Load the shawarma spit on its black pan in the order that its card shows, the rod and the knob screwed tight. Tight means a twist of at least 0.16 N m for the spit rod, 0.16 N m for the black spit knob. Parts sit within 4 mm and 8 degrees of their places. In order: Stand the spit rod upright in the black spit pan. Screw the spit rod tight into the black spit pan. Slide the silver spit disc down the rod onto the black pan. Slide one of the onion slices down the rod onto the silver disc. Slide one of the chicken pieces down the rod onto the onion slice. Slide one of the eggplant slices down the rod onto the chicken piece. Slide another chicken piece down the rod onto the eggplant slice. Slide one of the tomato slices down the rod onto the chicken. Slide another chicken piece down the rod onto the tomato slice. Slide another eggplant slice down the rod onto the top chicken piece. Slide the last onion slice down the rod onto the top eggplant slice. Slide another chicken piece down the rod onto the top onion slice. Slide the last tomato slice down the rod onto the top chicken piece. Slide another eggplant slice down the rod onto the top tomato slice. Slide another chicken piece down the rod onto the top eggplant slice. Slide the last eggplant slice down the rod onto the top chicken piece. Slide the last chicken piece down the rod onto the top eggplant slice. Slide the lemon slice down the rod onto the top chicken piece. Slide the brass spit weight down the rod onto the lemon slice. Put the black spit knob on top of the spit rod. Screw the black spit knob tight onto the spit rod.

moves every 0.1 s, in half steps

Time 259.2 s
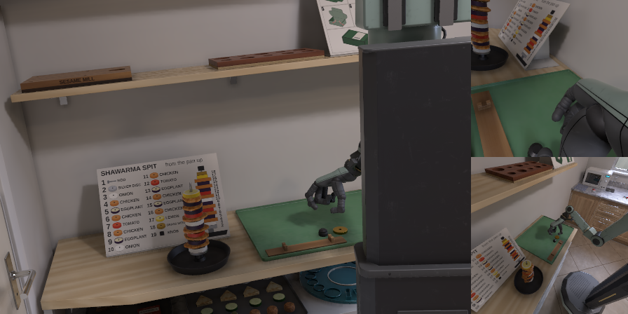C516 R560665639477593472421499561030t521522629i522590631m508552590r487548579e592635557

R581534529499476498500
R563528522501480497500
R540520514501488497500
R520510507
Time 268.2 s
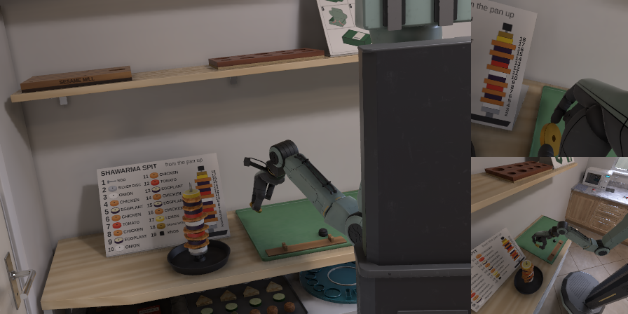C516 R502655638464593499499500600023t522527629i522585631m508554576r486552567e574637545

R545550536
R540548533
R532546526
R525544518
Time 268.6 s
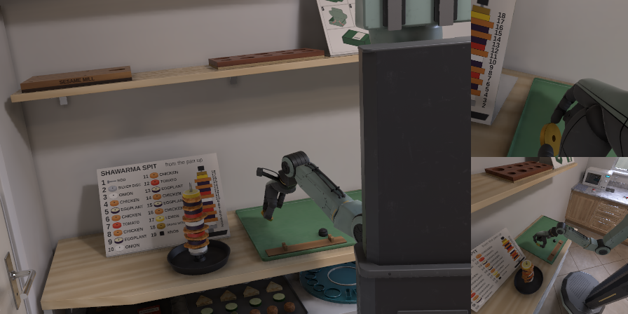C516 R510666645464593499499500600023t522527629i522585631m508554576r486552567e578638544

R521544513
R518542512
R513534510
R507526506
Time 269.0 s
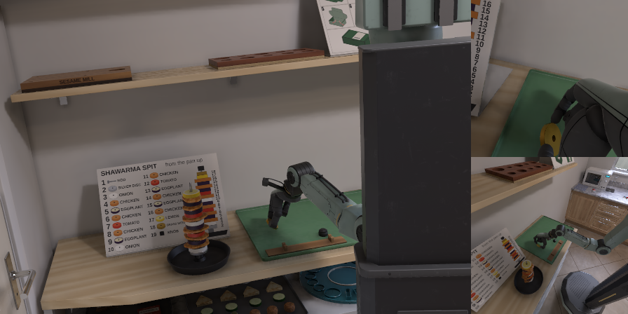C516 R514675648464593500499500600023t522527629i522585631m508554576r486552567e580638543

R503522501
R500516500
R499510498
hold
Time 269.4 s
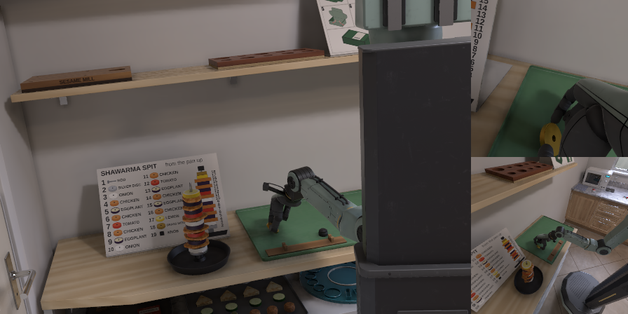C516 R514678648464593500499500600023t522527629i522585631m508554576r486552567e580638543

hold
R502498499
Rt501513495i502488495
R497502499t501511496i502489496
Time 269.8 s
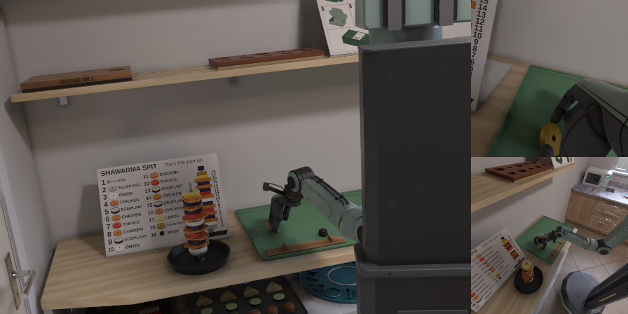C516 R514678648464593500499500600023t522527629i522585631m508554576r486552567e580638543

R494506500t501510497i502491497
R492510501t500509497i501492497
R491512499t501508497
R493514499t501507498i501493498
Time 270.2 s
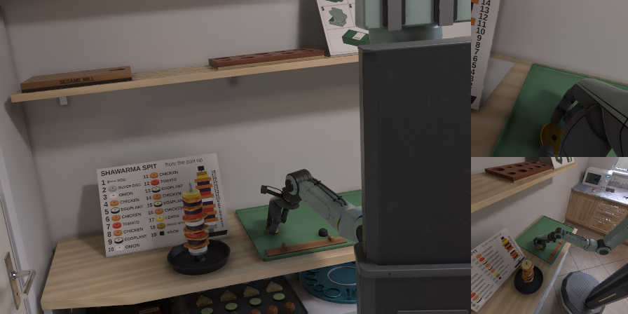C516 R512680647464593500499500600023t522527629i522585631m508554576r486552567e579638543

R494512500t501505498i501495498
Rt500502499i501498499
Rt499500500i500501500
Rt500499500
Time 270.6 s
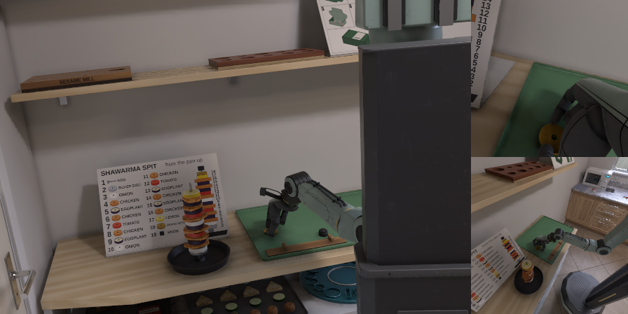C516 R511681648464593500499500600023t522527629i523585631m508554576r486552567e579638543

Rt500498500i500501500
Rt500497500i499503500m500499502r500499502
Rt500496500i499505500m500499507r500499506
Rm500499510r501499506
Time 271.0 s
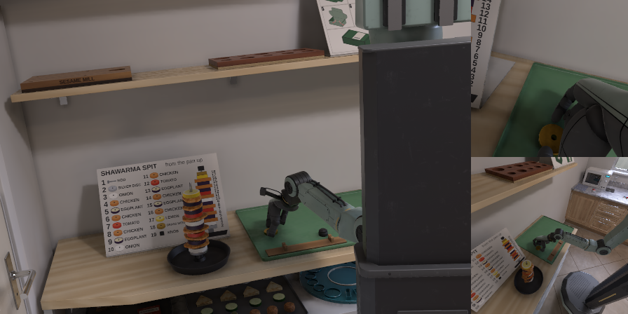C516 R511681648464593500499500600028t522524629i522589631m508552580r486550571e579638543

Rm500499509r501499506
Rm500500507r500499506
Rr500499506
R500498500i500499500r500499504
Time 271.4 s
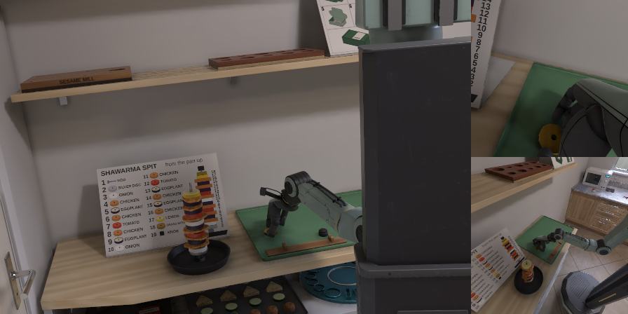C516 R511681647464593500499500600030t522523629i522591631m508552588r486549577e579638543

R502496499r500499502
R506488500m500500501
R513478501r500500501
R520464501
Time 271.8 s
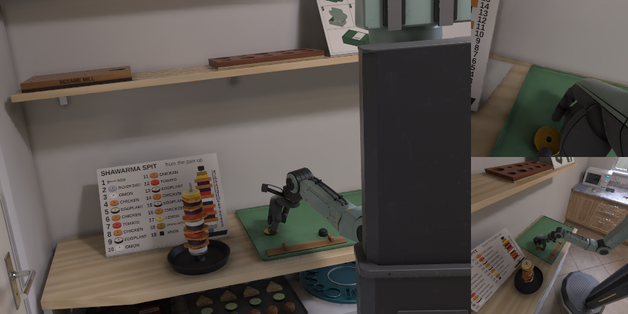C516 R513678648464593500500500600029t522523629i522590631m508552590r486548580e580638543

R526456500499502498500
R522462500
R515474500500500500500
R507488501
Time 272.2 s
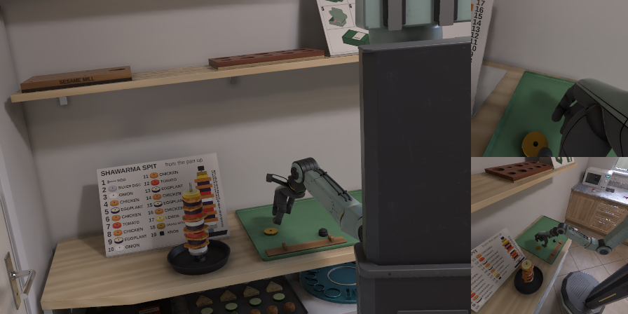C516 R517670648464593501500500600029t522523629i522590631m508552590r486549580e581638543

hold
R500500500
hold
hold
R494512500
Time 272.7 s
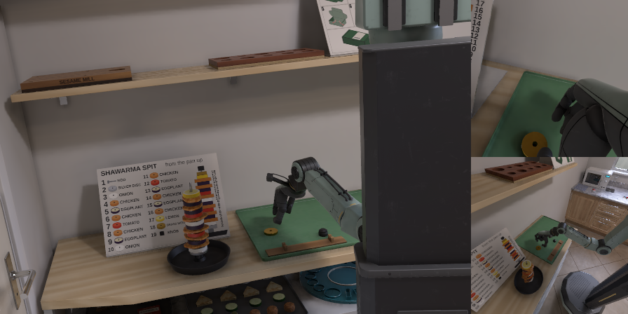C516 R517670648464593500500500600029t522523629i522590631m508552590r486549580e581638543

R487528501
R483540501
R482546499
R485542500
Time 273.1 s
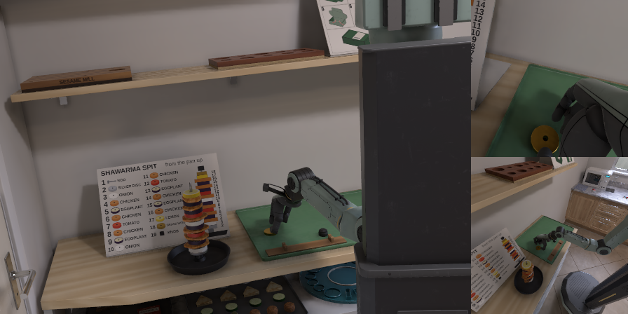C516 R514680648464593500500500600029t522523629i522590631m508552590r486549580e580638543

R489530500
R494516500
hold
hold
Rt500501500i500499500
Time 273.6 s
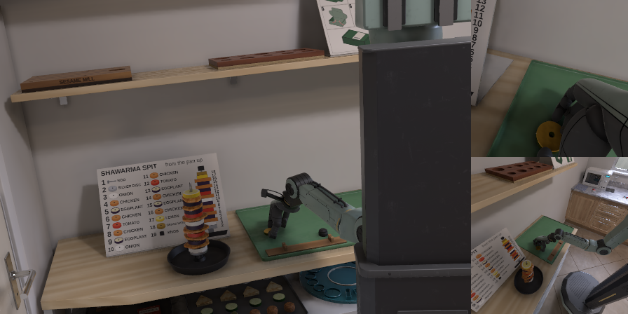C516 R512683648464593500500500600029t522523629i522590631m508552590r486549580e580638543

Rt500505500i500496500
hold
Rt500503500i500496500
Rt500499500i501494500
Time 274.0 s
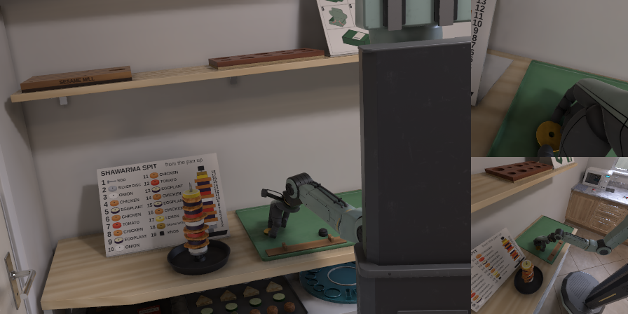C516 R512683648464593500500500600024t522526629i522586631m508552590r486549580e580638543

Rt500501499i500497499r500500499
Rt500507498i501493497m500500497r500500497
Rt501514496i502490495m500499496r500500496
Rt501514496i502489495
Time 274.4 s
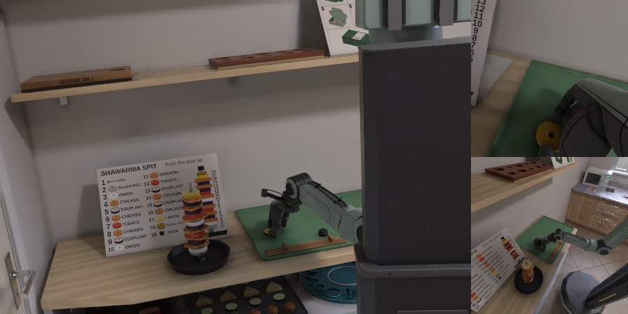C516 R512683648464593500500500600023t522526629i523584630m508552587r486549577e580638543

R500502500t501515495i502487495m500500496r500500497
Rt501515496m500500496r500500497
Rm500500496r500500497
Rm500500496r500501497
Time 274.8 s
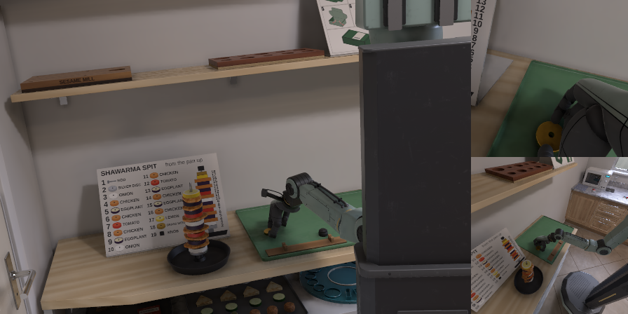C516 R512683648464593500500500600022t522527629i522584630m508552582r487549573e580638543

Rm500500496r500501497
hold
Rm500501497r500501497
R500500500
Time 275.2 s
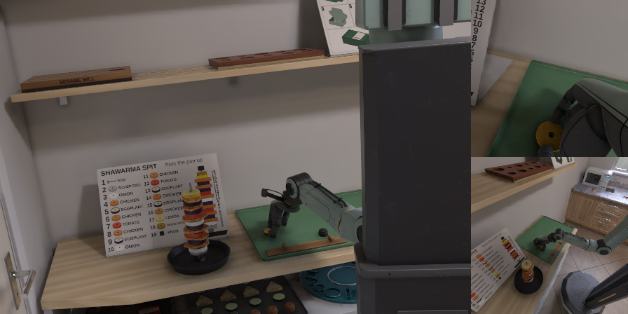C516 R512683648464593500500500600022t522527629i522584630m508552578r486550570e580638543

R500496500
R500494500m500502498r500501498
R500490500
R500482500
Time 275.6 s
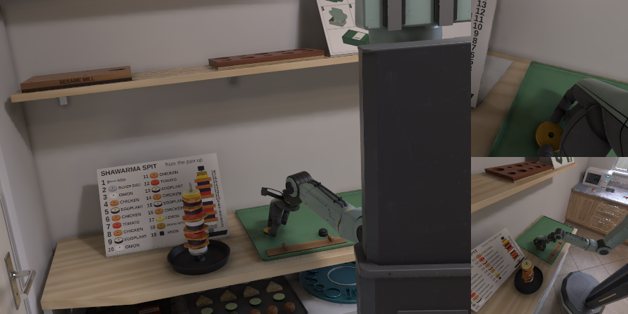C516 R512681648464593500500500600023t522527630i522584630m508554576r486551567e580638543

R500476500
R500472500
R500472500
R500482500
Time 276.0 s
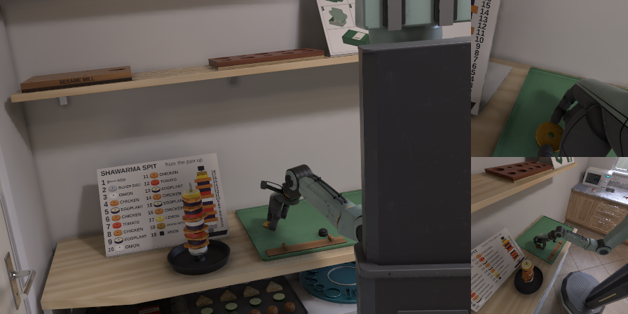C516 R512675648464593501500500600023t522527630i522584630m508555575r486551567e579638543

hold
hold
R494488496
R485472489
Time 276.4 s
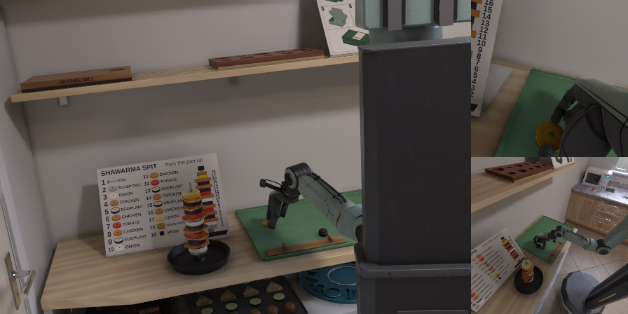C516 R512674647464593500500500600023t522527630i522584630m508555575r486551567e579638544

R470448480
R458430472
R453418470
R450414467
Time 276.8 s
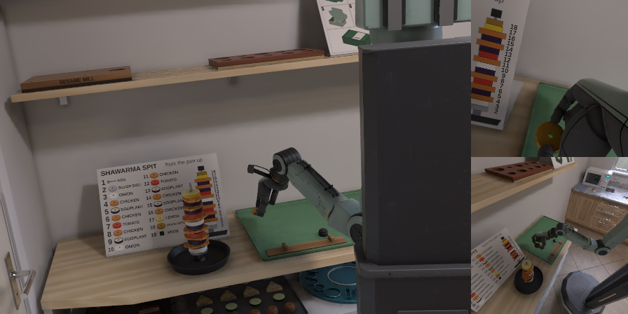C516 R502658641464593501501499600023t522527630i522584630m508555575r486551567e576637545

R449414465
R450414467
R448412467
R447412465
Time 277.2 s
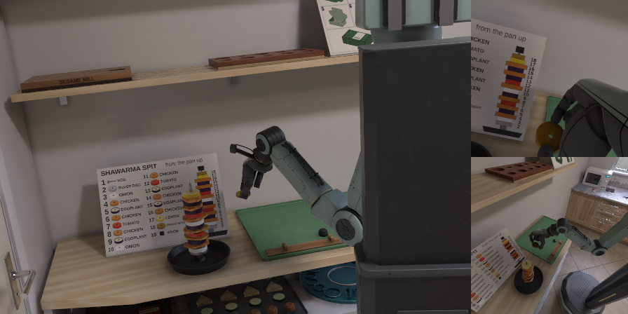C516 R491639633464593501501499600023t522527630i522584630m508555575r486551567e567635550

R449412465t502515494i502487496
R447412465
R441420461
R434432456
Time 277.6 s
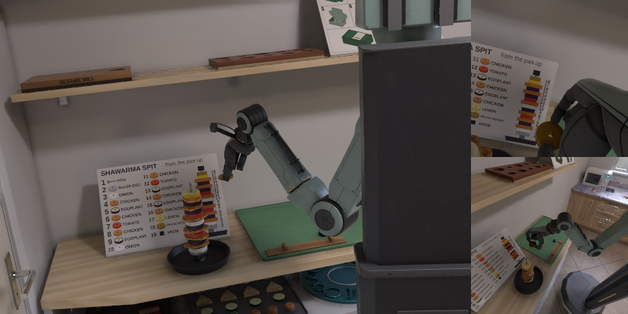C516 R478621625464593501501499600023t523528629i522585631m508555575r486551567e554629555

R426450450
R417466445498498501500
R417486445
R425500449
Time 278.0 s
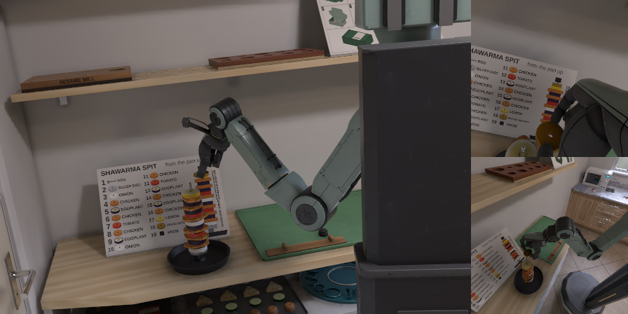C516 R463615614464593500500500600023t523528629i522585631m508555575r486551567e541623554

R445504462
R467502477
R485502489
hold
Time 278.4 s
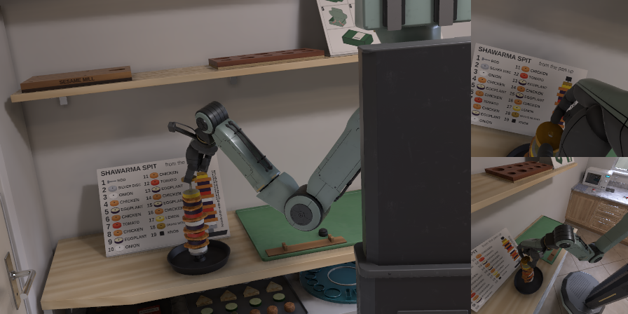C516 R454616608464593500500500600023t523528629i522585632m508555575r486551567e536622551

hold
hold
hold
R500506500
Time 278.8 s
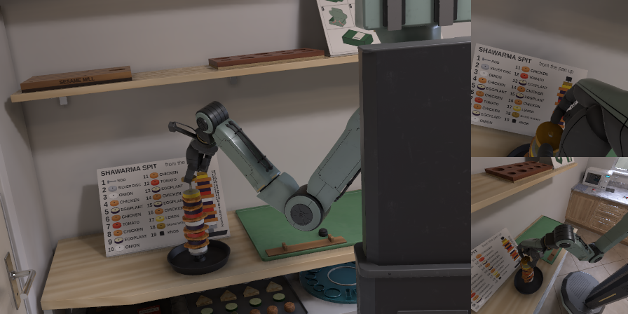C516 R454616608464593500500500600023t523528629i522585632m508555575r486551567e536622551

R500514500
R500522500
R502526499
R501516502
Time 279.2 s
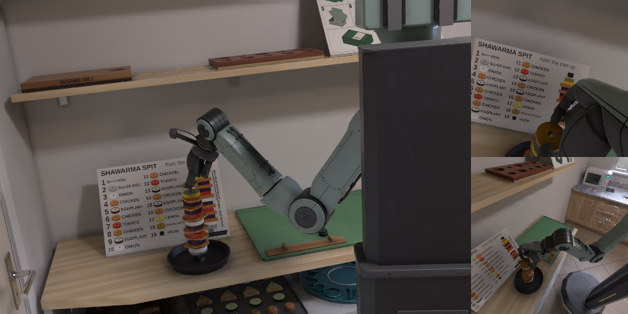C516 R454621608464593500500500600023t523528629i522585632m508555575r486551567e539623550

R500504504
R502502499
R503502497
R498502496t500513496i503486494
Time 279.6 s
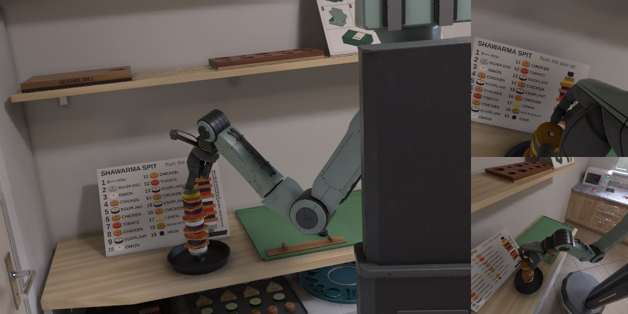C516 R454621608464593500500500600023t523528629i522585632m508555575r486551567e539624549

R495500498
R497500499
R500504500
hold
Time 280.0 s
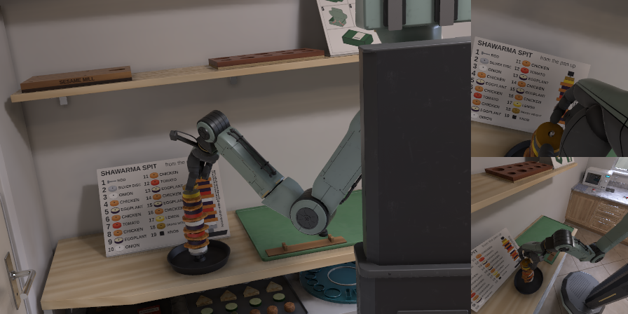C516 R454622608464593500500500600023t522528629i523585632m508555575r486551567e539624549

hold
hold
R500504500
R498510501
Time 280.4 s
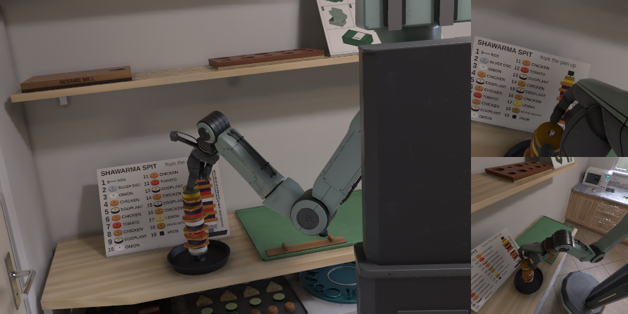C516 R454623608464593500500500600023t522528629i523585632m508555575r486551567e540624549

R498514501
R498514501t502510497i501489496
R497506499t500503499i500496499
R499498498t500499500i500501500
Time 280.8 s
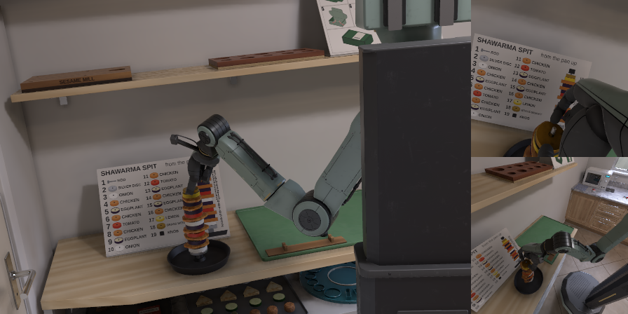C516 R454625608464593500500500600023t522528629i523585632m508555575r486551567e541625549

R500496500
R500494500t500499500i500502500
Rt500498500i500503500m500499502r500499502
Rt500495502i499505500m500498507r500498506
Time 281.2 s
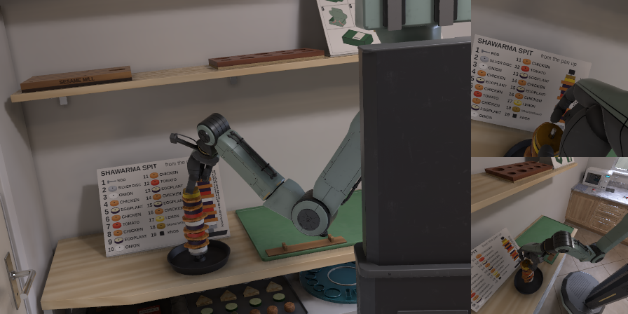C516 R454624608464593500500500600026t521526629i523587632m508554576r486551568e540625549

Rt497493505i498507504m500498509r500497508
Rt498495504m500498509r500498508
Rt499497503i499502503m500500507r500499506
R511498500t501499501r500500504
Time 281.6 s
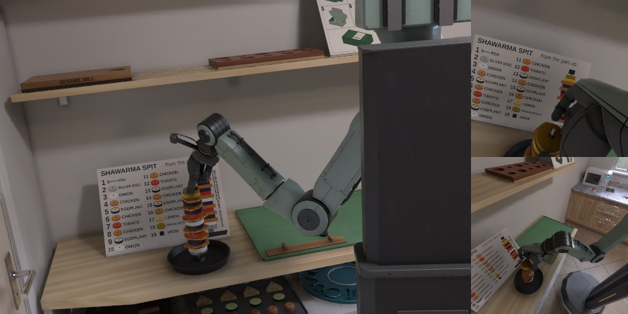C516 R454624608464593500500500600034t520520634i521593636m508552587r487548578e540625549

R528496499m500501503
R555498503499502498500
R581504508500506496500t501501498i500500499r500500501
R595518515500512494500t501505495i501496495
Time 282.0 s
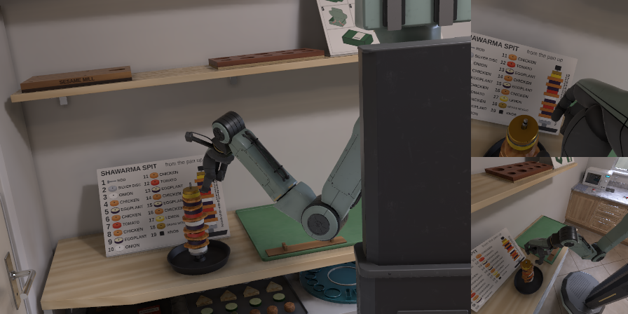C516 R468624609466594501503500600033t521520633i521592635m508553589r486548579e547628548

R597534521499518492500t501505495
R597544525500522489500i501496497
R594548529499524487500t500502499i500497499
R592550529497524486500
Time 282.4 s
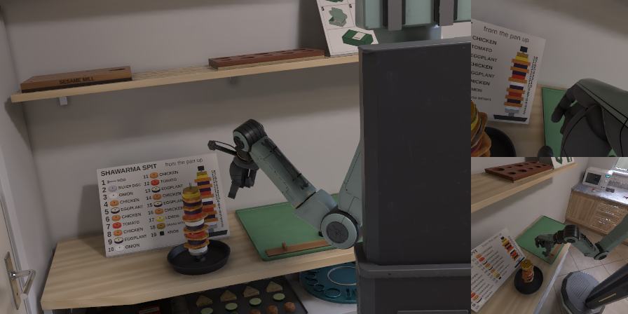C516 R490634615473596505519500598026t522525629i522587631m508553589r486548580e558633545

R594550529497524486500t500499501i500498499
R594550529497524488500t501500500i500500499
R592548529497524488500t500501500i500501500
R592548529497524488500i500501500
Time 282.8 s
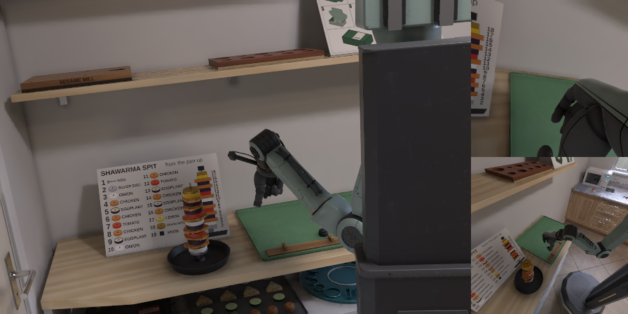C516 R511645622482598506537501593025t522525629i522587630m508553589r486548580e568636543

R592550529495524489500
R592550529495524489500
R592548529495524489500
R594548529495524489500
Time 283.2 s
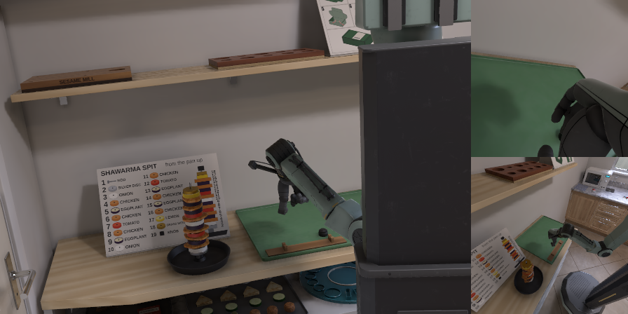C516 R532656629491599505553501585025t522526629i522587630m508553589r486548580e575638541

R592548529495524489500
R589548528494524490500
R585544528494522490500
R568534524496516491500
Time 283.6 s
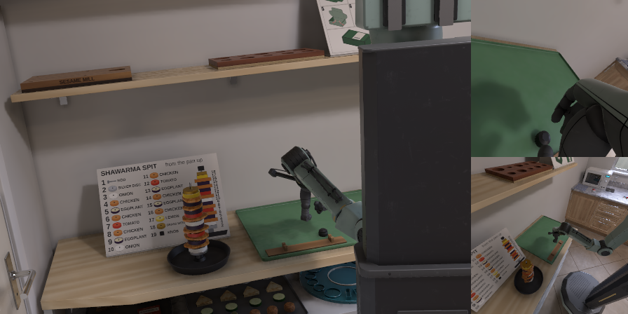C516 R552666635498600500567501574025t522526629i522587630m508553589r486548580e579638541

R545522516498512494500
R522512506
R507504501
hold
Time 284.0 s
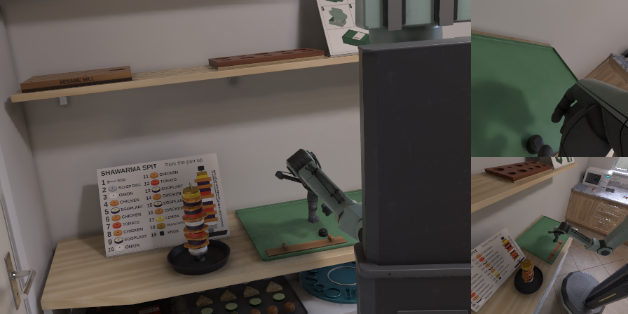C516 R556669636499600500570501572025t522526629i522587630m508553589r486548580e580638541

hold
R500514500
R503530501
R504542500
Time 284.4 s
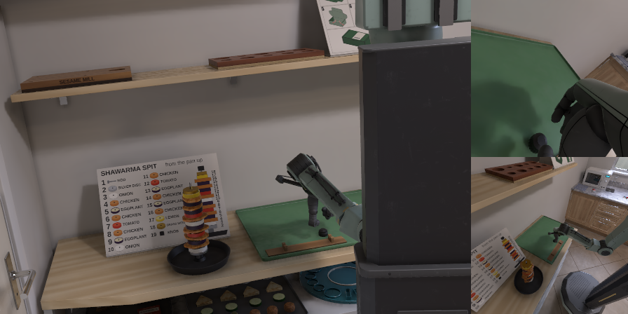C516 R557673636500600500569500572025t522526629i522587630m508553589r486548580e581639540

R504548498
R501544497
R502534499t500502499i500499500
R500520500t500505499i500495500
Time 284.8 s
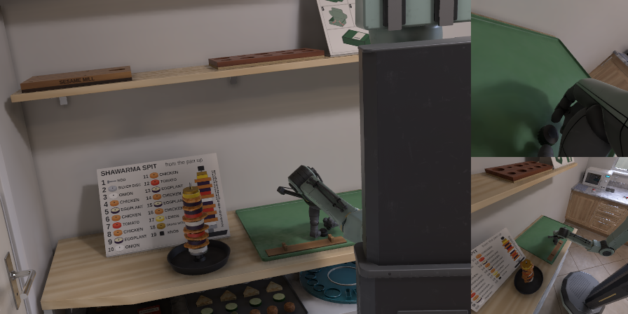C516 R557682636500600500569500572024t522527629i522587630m508553589r486548580e582639538

R500508500t500505500
R500504500i500495500
R500504500i500496500
Rt500501500i500496501
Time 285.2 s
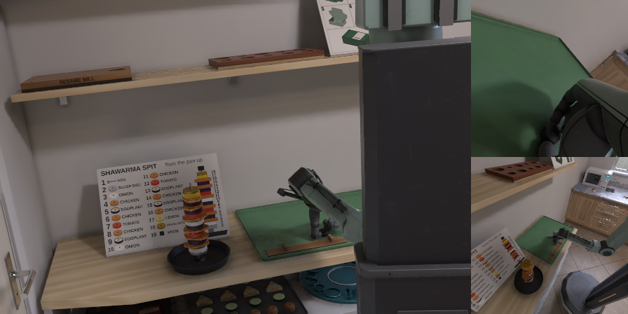C516 R557683636500600500569500572016t522531629i523580630m508553589r486548580e582639538

Rt500502500i500496501
Rt500503500i500495500
Rt500504500i500499500
R500498500t501502498i501497498m500500499r500500499
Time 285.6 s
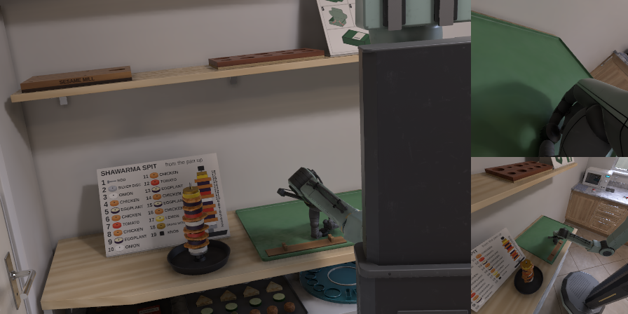C516 R557683636500600500569500572013t522533629i523578631m508553589r486548580e582639538

R501486497t501505497i501494497m500500496r500500497
R502470495t501507497i502490496r500500496
R494448492500494500500i501492497m500500496
R482432488500486500500t500508498i501491497m500500496r500500496
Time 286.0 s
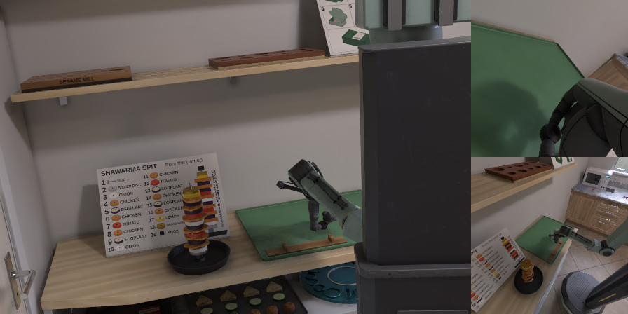C516 R556674634500600500567500574012t522534628i523577630m508553585r486548576e582639538

R463432485499478498500m500500496
R446440485499470498500m500500496r500500497
R436446485500464500500t501508497i502491496m500500496r500501497
R436450485498464501500
